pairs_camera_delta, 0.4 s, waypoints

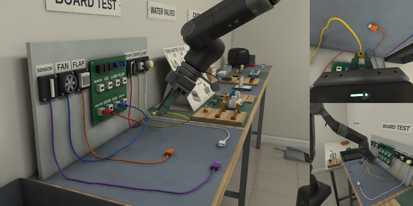R 21 20 870, -57 80 15, 8 24 -97, 17. Camera 1230, 1 -97 -24

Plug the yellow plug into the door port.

position x=-83 y=-10 z=-5 rotation rx=+0.1 ry=+24.8 rz=+6.3 grip=-17
